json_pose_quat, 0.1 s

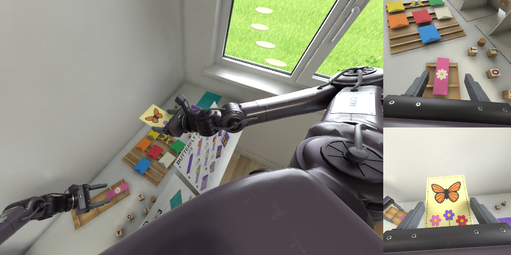R 493 -125 1148, 76 44 -47, 50 -86 0, 90. L 466 232 843, 2 -73 -68, -100 -2 0, 70. Base. Camera 120 -37 1603, 51 -30 -81, -50 -86 0
{"right": {"position": [0.493, -0.125, 1.148], "rotation": [0.135, -0.828, -0.223, -0.497], "gripper": 0.090}, "left": {"position": [0.466, 0.232, 0.843], "rotation": [0.280, 0.655, -0.640, 0.287], "gripper": 0.070}, "base": [0.000, 0.000, 0.000]}

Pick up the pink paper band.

{"right": {"gripper": 0.089}, "left": {"position": [0.466, 0.232, 0.838], "rotation": [0.273, 0.657, -0.646, 0.278]}}
